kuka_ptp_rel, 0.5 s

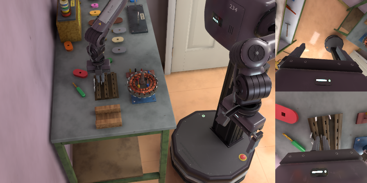R joints 79 43 -114 63 -58 6 51, 540 -360 43, 0 0 -100, -89 46 0, 10. L joints -17 140 18 92 -81 47 111, 460 407 468, 0 0 -100, 0 -100 0, 110. Torso joints 828. Base. Camera 952 705 1269, -33 -56 -76, -85 53 -3

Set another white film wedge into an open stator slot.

R: PTP_REL {A1 -0.03, A2 -0.19, A3 0.00, A4 -0.29, A5 -0.07, A6 0.13, A7 -0.04}
R: GRIP(0.3)
